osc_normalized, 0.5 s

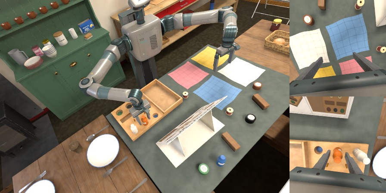R 611 -362 67, 0 0 -100, 5 -100 0, 62. L 612 317 163, 0 0 -100, 0 -100 0, 128. Base. Camera 1206 -486 985, -64 19 -75, 48 86 -19

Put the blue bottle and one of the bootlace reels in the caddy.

[-0.001, 0.002, 0.087, 0.000, 0.000, 0.000, 0.03, 0.000, 0.000, 0.000, 0.000, 0.000, 0.000, -1.00, 0.000, 0.000, 0.000]
